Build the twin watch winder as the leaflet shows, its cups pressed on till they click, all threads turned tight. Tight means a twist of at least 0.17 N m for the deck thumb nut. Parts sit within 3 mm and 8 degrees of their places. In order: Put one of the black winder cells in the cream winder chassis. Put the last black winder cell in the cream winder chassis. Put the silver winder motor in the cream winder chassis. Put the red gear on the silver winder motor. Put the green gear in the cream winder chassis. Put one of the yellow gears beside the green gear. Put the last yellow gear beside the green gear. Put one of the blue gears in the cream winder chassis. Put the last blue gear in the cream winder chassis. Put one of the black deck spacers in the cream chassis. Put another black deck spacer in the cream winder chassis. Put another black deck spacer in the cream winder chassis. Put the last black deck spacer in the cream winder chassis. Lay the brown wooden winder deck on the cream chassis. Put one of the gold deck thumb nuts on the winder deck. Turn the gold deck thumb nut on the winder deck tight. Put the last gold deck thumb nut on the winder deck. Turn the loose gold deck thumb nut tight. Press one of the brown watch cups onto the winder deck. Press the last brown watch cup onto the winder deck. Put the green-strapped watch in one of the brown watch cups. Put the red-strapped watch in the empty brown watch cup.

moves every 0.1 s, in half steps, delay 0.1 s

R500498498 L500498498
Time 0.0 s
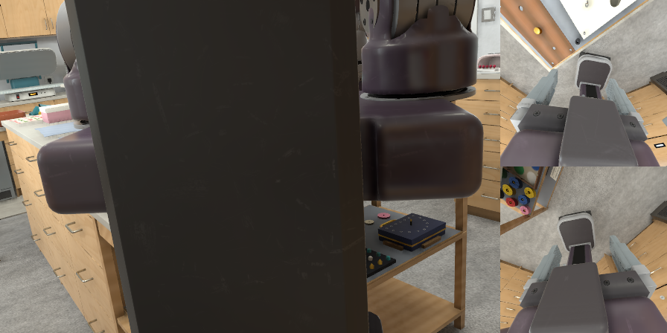C515 R543554456500600500599500484094e545430431 L474553487500600499599500483094e466435453

B500499501
B499498505
B499496510
B498493514
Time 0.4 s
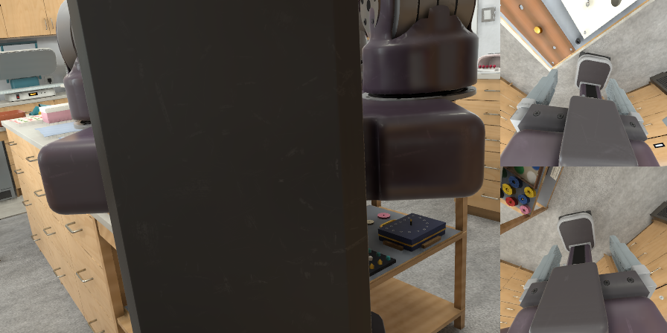C515 R543553456500600500599500485094e545430431 L473553486500600499599500484094e466435452

B497490519
B497488524
B497487528
B496484532
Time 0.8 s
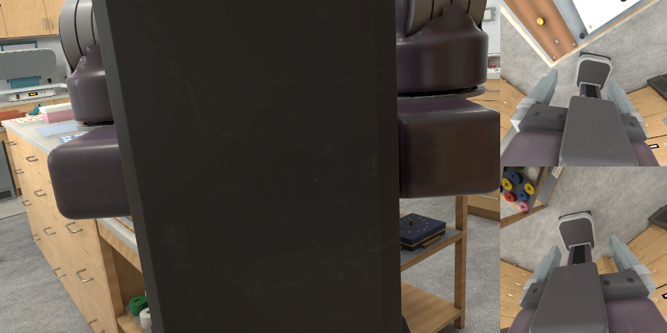C515 R542553457500600500600500492094e546430432 L470553482500600499600500491094e466435447

B495482537
B495480541
B495478545
B494476549
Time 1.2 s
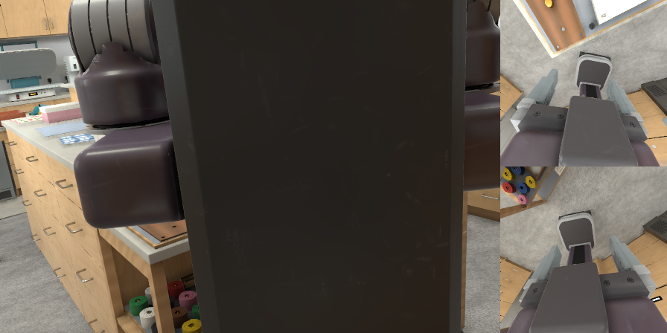C515 R541553458500600500600500503094e547430434 L466553475500600499600500502094e466435441

B494474553
B494473556
B493471559
B493469563
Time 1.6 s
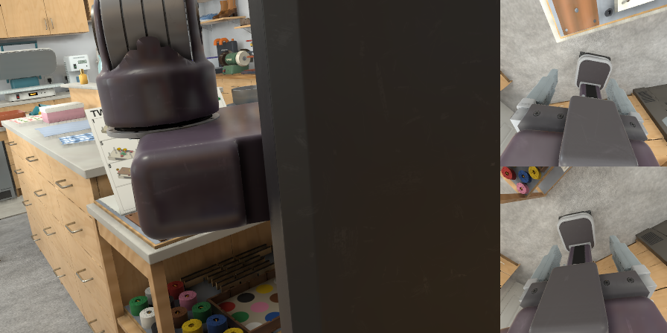C515 R538553460500600500598500522094e549430437 L462553462500600499598500521094e468435428

B493468566
B492466569
B492465572
B492464574
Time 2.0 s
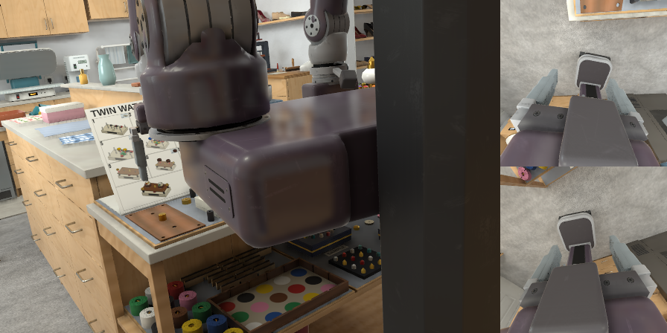C515 R535553461500600500591500542094e551430441 L460553447501600499591500541094e473435415

B492463576
B492461579
B492461580
B491460581
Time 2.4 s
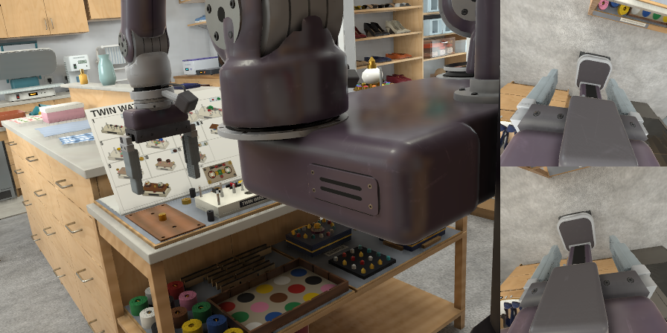C515 R531553461500600500578500563094e551431446 L461553430501600499578500562094e482435402

B491459584
B492459584
B492458586
B491458584
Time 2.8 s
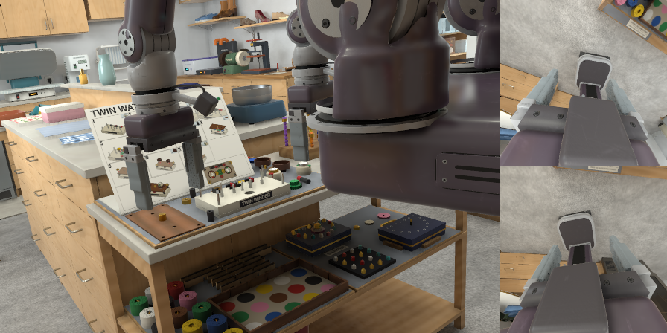C515 R527553461500600500562500579094e550430450 L467553414501600499562500578094e491435393

B491458586
B492459585
B491458586
B491458584
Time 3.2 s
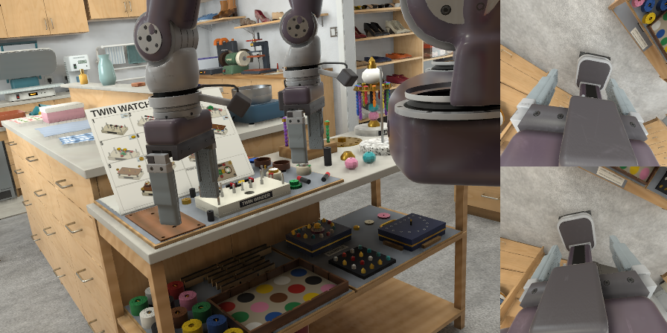C515 R523553459500600500536500593094e547430456 L478553397501600500537500593094e510435383

B491458584
B492460581
B492461580
B492461580
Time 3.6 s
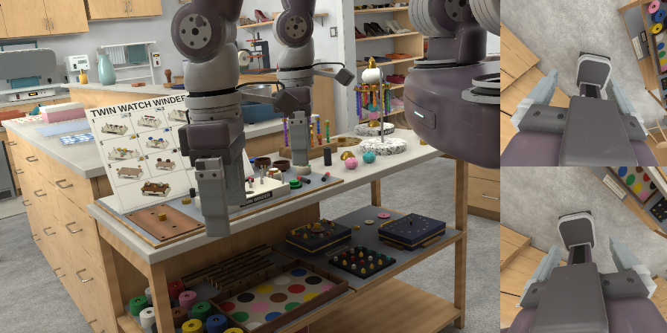C515 R520553457500600500514500599094e545430459 L491553386501600500515500599094e522435380

B492462577
B492463576
B492465573
B492465571
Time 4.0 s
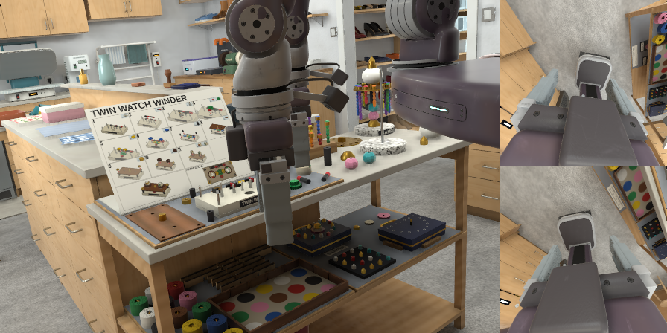C515 R517553454500600500491500600094e541431462 L505553378501600500491500600094e538435380

B493466568
B493469563
B493470562
B493472558
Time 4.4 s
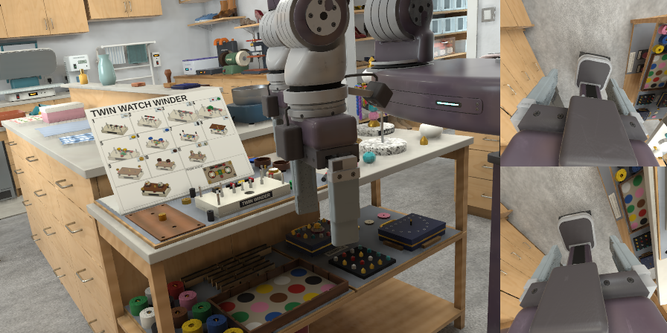C515 R516553451500600500470500596094e537430463 L519553375501600500471500596094e552435383

B494473555
B494475551
B495478546
B495480542
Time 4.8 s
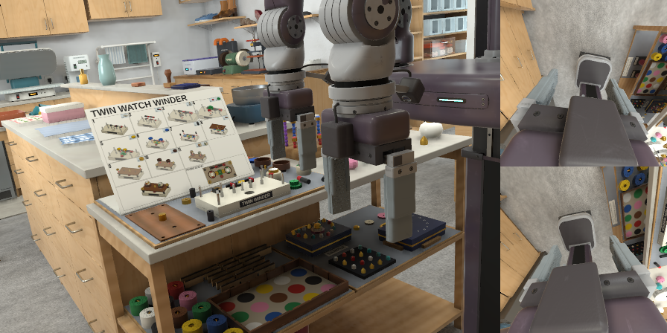C515 R515553448500600500455500589094e534430464 L531553374501600501456500590094e562435387

B495481539
B496483534
B496486529
B496488525
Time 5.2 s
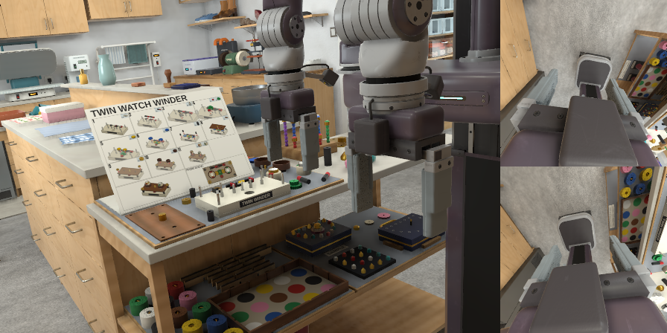C515 R515553447500600500445500584094e532430464 L539553374501600501446500584094e568435391

B497490521
B498492517
B499495511
B499497506
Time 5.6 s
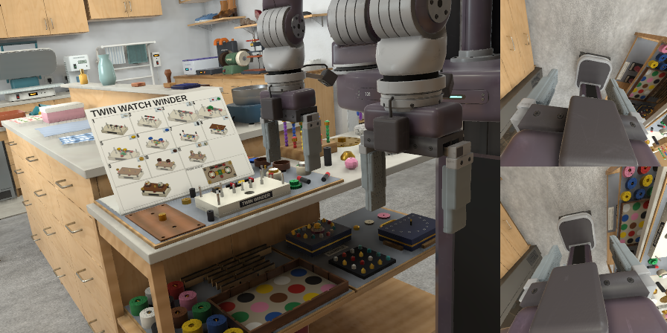C515 R515553445500600500440500580094e530430464 L544553375501600501441500580094e572435394

hold
hold
hold
hold
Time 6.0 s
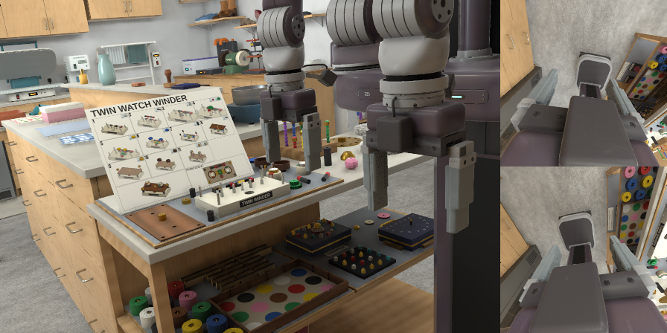C515 R515553445500600500440500580094e530430464 L544553375501600501440500580094e573435394

R487500522500512500460
R473502545500524500460
R464504566500536500460
R460506583500546500463
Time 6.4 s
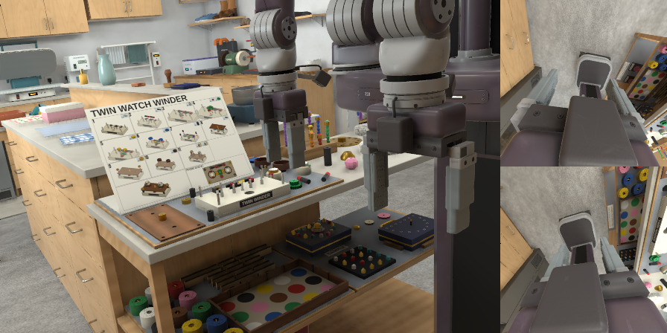C515 R510554454501600500454500589052e526430469 L544553375501600501440500580094e573435394

R462506594500550500500
R466506596502552502500
R474508597502552502500
R482508598502554502500
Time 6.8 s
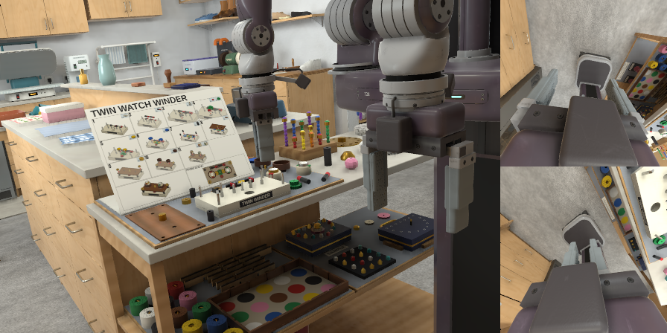C515 R503556471501600499486501599024e520430478 L544553375501600501440500580094e573435394

R490508600502554500500
R498510601502556500500
R503512602502558500500
R512512601502558500500e498512572 Le498500500
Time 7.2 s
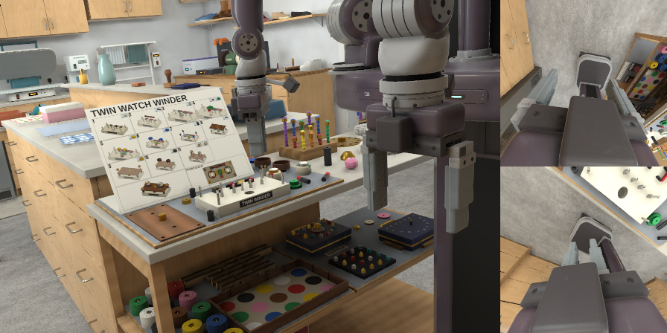C515 R501558495501600499533500594024e514432497 L544553375501600501440500580094e573435394

R520514600502558500500e509514574 Le496500499
R526514597502558500500e509514576
R533516594502558500500
R541518593502560500500
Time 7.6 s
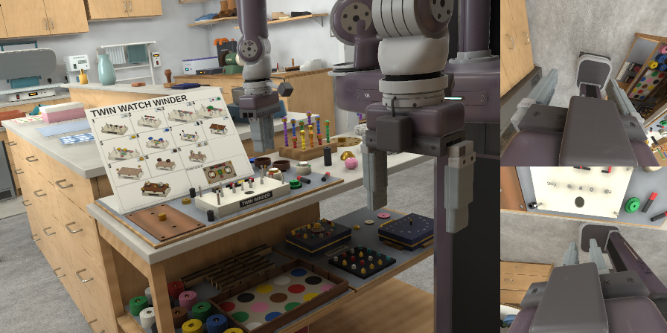C515 R506562516501600500570500571024e515435513 L544553375501600501440500580094e572435394

R546518588502560500500
R552520584500560502500e524518582
R557522579502560502500
R564524574500560500500
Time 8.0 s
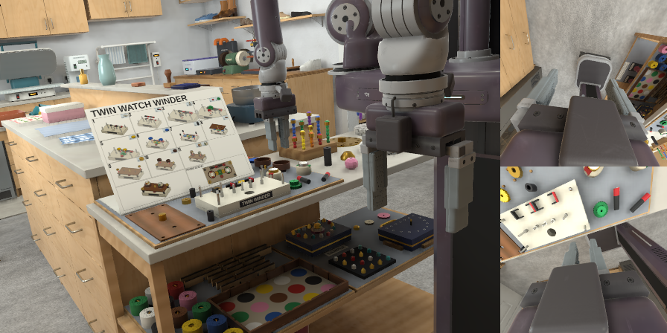C515 R515566532500600499592500539024e519438527 L544553375501600501440500580094e572435394

R567528566502558500500
R572532561502558500500
R575536555502556500500
R574540547502552498500
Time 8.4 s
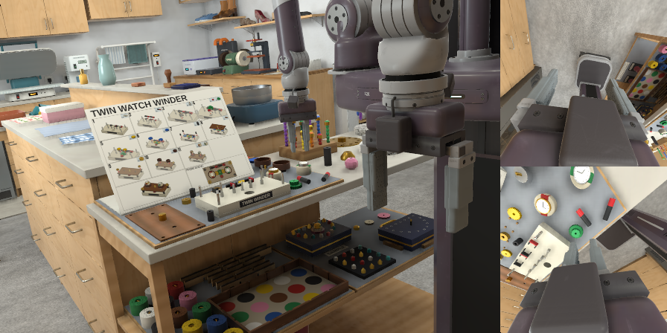C515 R532574548499600499600501491024e533447548 L544553375501600501440500580094e572435394

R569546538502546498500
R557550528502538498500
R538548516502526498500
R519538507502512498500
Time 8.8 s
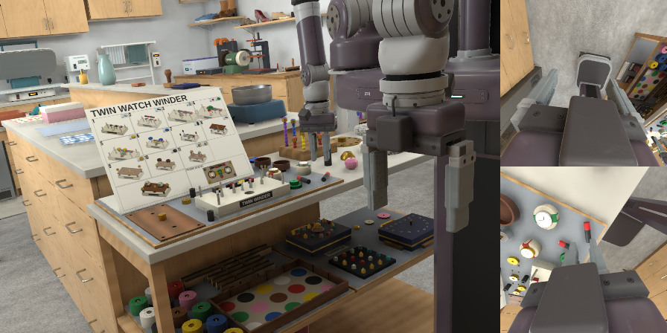C515 R544585554500600499593500463024e543457558 L544553375501600501440500580094e572435394

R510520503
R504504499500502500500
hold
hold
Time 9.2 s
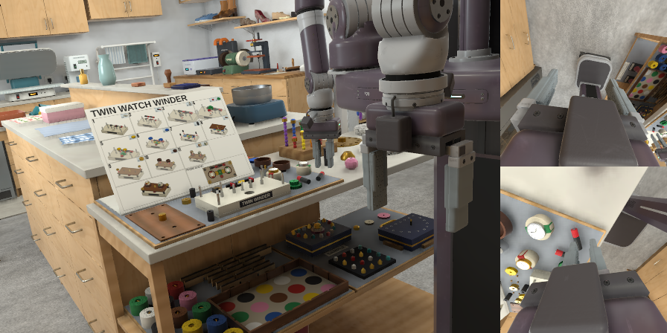C515 R545588555500600500592500461024e544460560 L544553375501600501440500580094e572435394

hold
hold
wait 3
R495494505500484500500
R488492512500468500500
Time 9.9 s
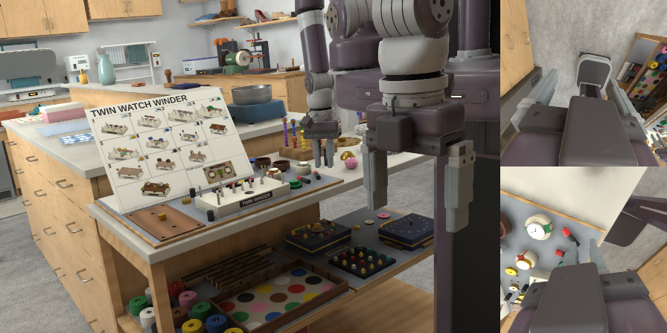C515 R544587555500600500594500466024e544460559 L544553375501600501440500580094e572435394

R486490514502464500500
R486490514502466500500
R486492514500466500500
R488494512500468500500
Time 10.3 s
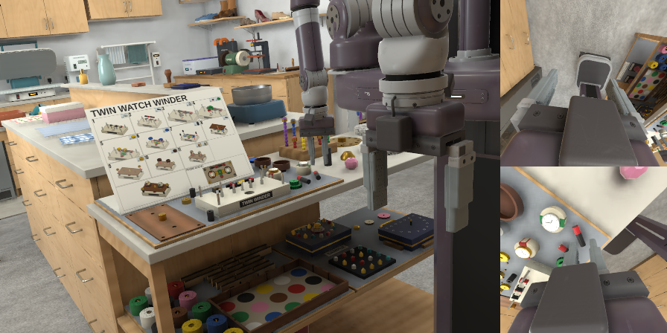C515 R541586558500600500599500489024e542458559 L544553375501600501440500580094e572435394

R493496507500480500500
R498498502500492500500
hold
hold
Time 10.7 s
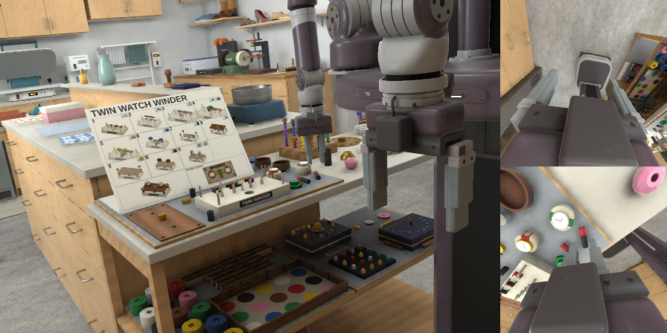C515 R540585560500600500600500502024e540458558 L544553375501600501440500580094e572435394

R502506498
R502516498500502502500
R502528500
R502536500
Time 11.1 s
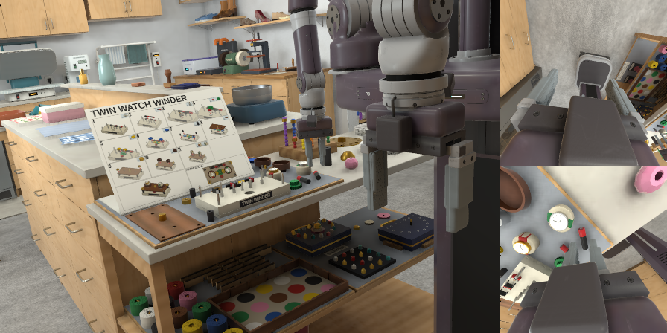C515 R540588560500600500600500501024e540460559 L544553375501600501440500580094e572435394

R500534498
R500524498
R502514500
R502506500
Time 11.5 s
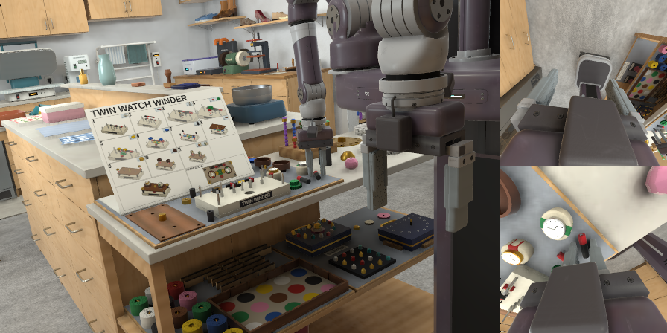C515 R540595560500600500600500501024e540467562 L544553375501600501440500580094e572435394

hold
hold
R500500498500500500476
hold
R502498498
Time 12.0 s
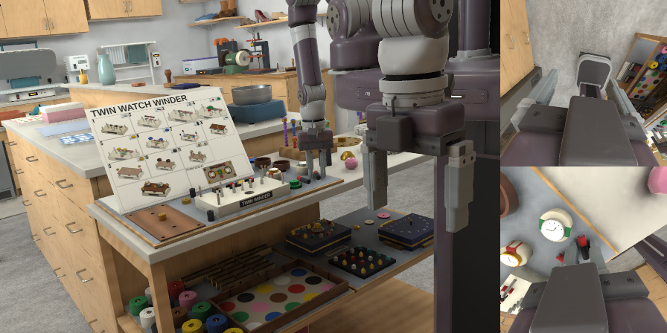C515 R540596560500600500600500501012e540468562 L544553375501600501440500580094e572435394

hold
hold
hold
R500486500
R498474498500502500500
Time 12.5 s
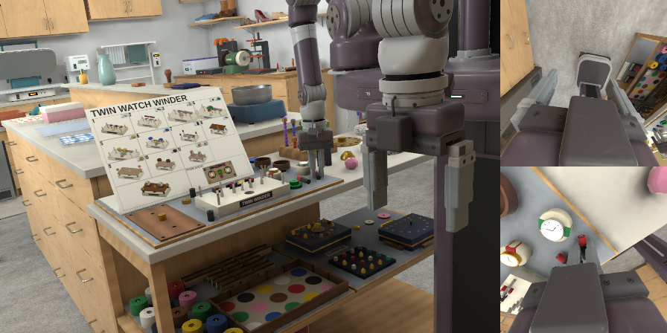C515 R540595560500600500600500501012e540468562 L544553375501600501440500580094e572435394

R485462492500512500500
R468452485500522500500
R445450478500532500500
R423452471500540500500
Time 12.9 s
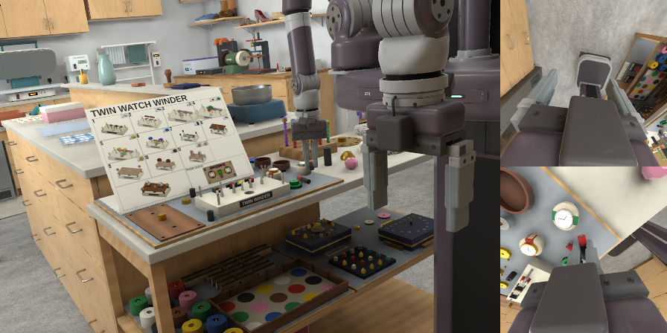C515 R533585557500600500599500485012e533458555 L544553375501600500440500580094e572435394

R414458467500542502500e433460450 Le502500500
R414464465498544502500e439468449
R412470465498544502500e446476444
R410474465500544502500e450482442
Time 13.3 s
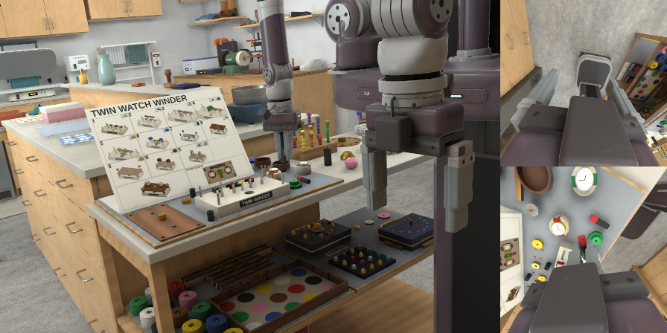C515 R516578551500600500590500457012e522451547 L544553375501600500440500580094e572435394

R406482466500542502500e454492443
R406490468500542500500e453502449
R416510468500540500500
R433526474500536502500
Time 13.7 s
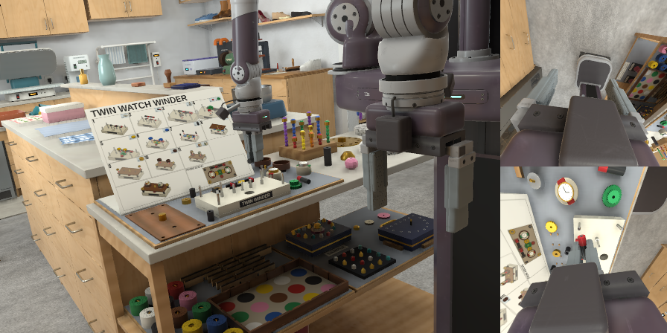C515 R493576542501600501570500428012e508451533 L544553375501600501440500580094e572435394

R458534484500528502500
R481534493500520502500
R496522497
hold
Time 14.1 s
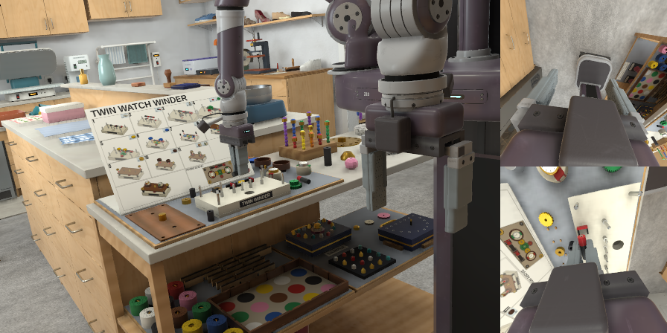C515 R487583540500600500558500418012e503457531 L544553375501600501440500580094e572435394

R502498500
hold
hold
hold
hold
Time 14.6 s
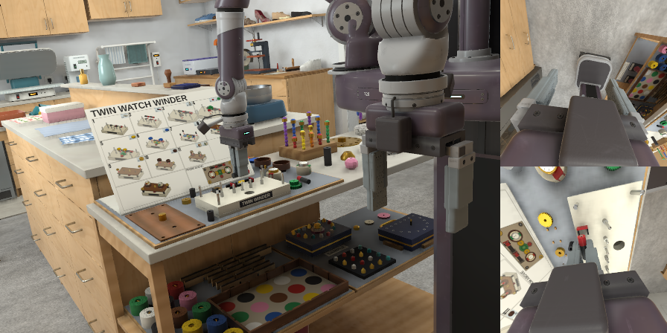C515 R487583540500600500558500418012e502458532 L544553375501600501440500580094e572435394

R504496501
hold
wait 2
R504500499
R507504497
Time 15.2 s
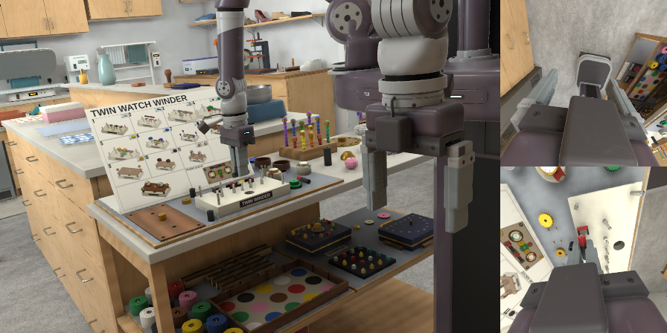C515 R487583540500600500558500418012e502458532 L544553375501600501440500580094e572435394

R507510497
R504516499
R502516498
R502512500500502502500
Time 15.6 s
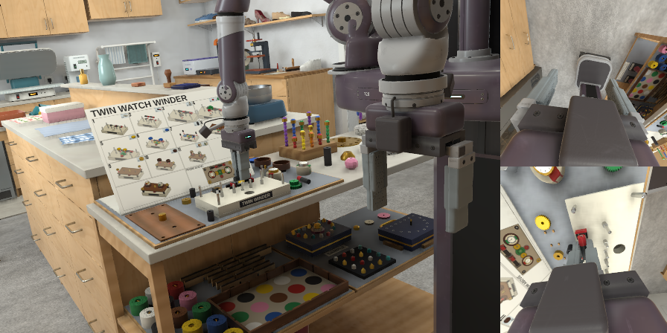C515 R488586540500600500558500418012e501460532 L544553375501600501440500580094e572435394

R502508498
R504506499500500500500
hold
hold
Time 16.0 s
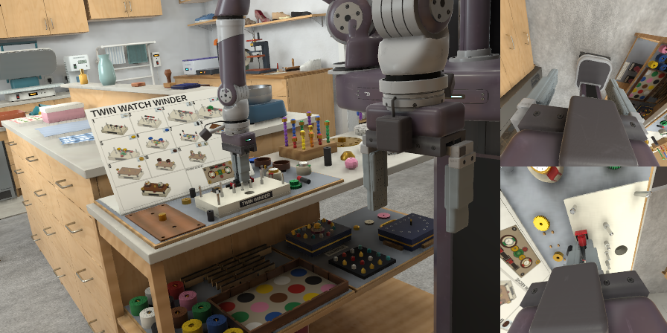C515 R488588540499600500557501418012e501462533 L544553375501600501440500580094e572435394

R502504498500500500510
R502504498500500500507
R502498500
R504478501
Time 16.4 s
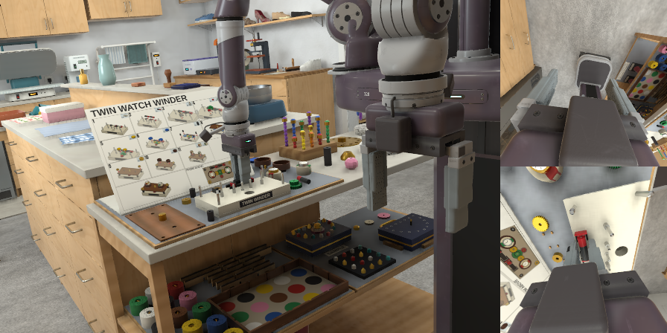C515 R488588540500600500557500418021e501462533 L544553375501600501440500580094e572435394

R504464501
R504472499
hold
hold
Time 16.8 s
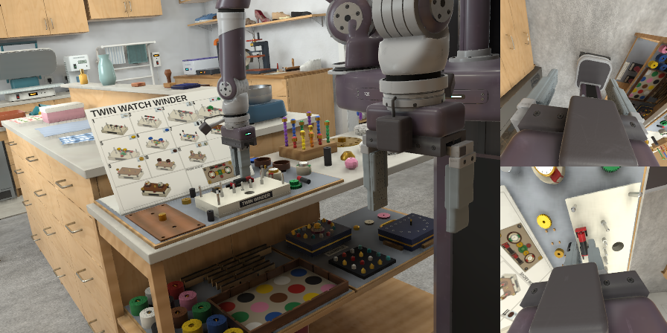C515 R488583540499600500557501418019e502458532 L544553375501600501440500580094e572435394

R500498500500500500481
R502498500
hold
hold
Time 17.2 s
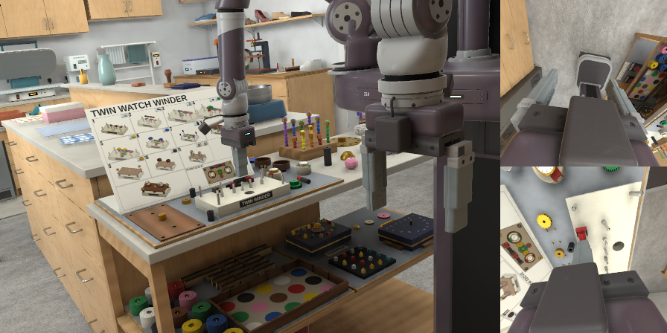C515 R488584540500600500557501418000e502458532 L544553375501600501440500580094e572435394

hold
R502504500
R502510498
R504512499
R504510501
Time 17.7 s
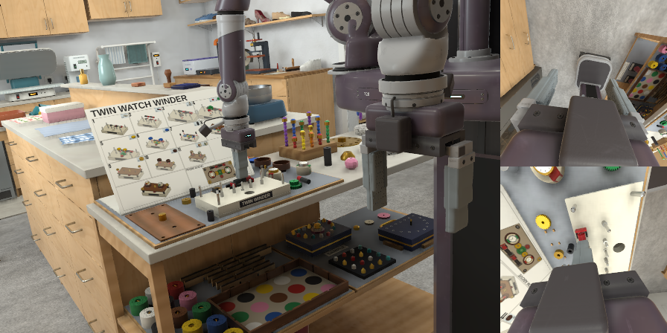C515 R488585540500600500557501418000e502459532 L544553375501600501440500580094e572435394

R504512501
R502514500
R502512500
hold
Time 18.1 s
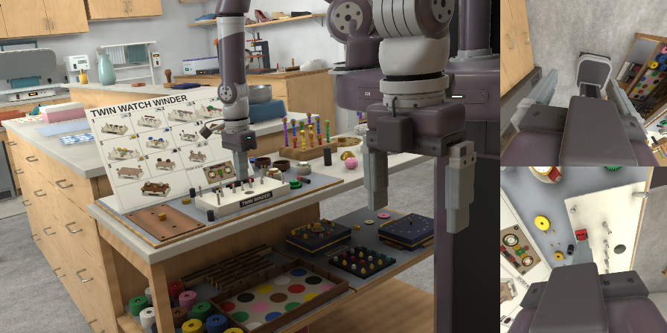C515 R488586540499600501557501418000e501460532 L544553375501600501440500580094e572435394

hold
hold
R502498500
R504484501498496500500
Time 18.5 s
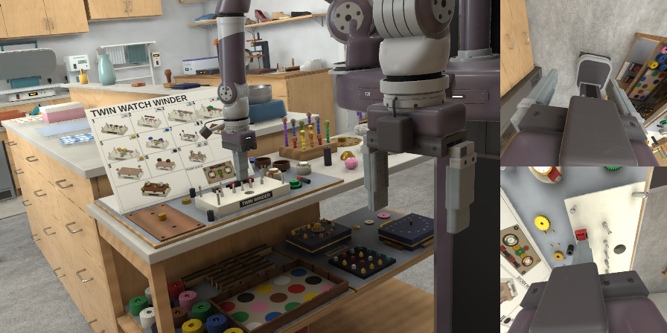C515 R488586540500600501557501418000e501460532 L544553375501600501440500580094e572435394

R510460501498480500500
R523442505500460500518
R553452514500442500500
R578472521500428500500
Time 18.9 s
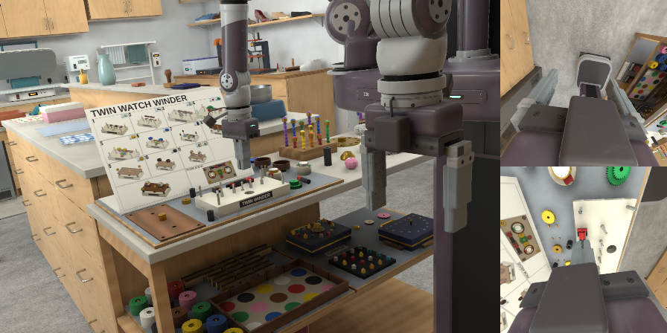C515 R493577542500600500578500437018e508451533 L544553375501600501440500580094e572435394

R587494525500422500500
R591512527500424498500
R583522524500430498500
R576524519500434500500
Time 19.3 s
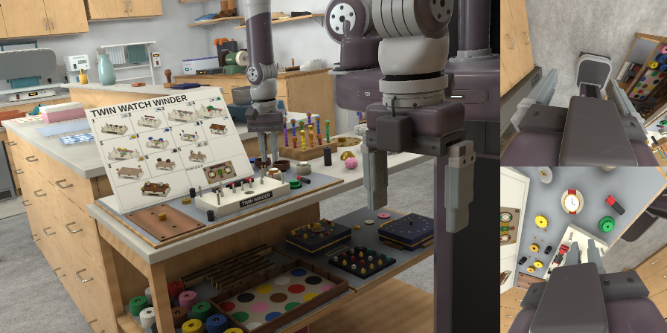C515 R510578547500600500598500482018e516450539 L544553375501600501440500580094e572435394

R570526520500436500500e552526532
R572530523500434500500e549530537
R562530521502442500500e546530533 Le500502502
R546526515502456498500
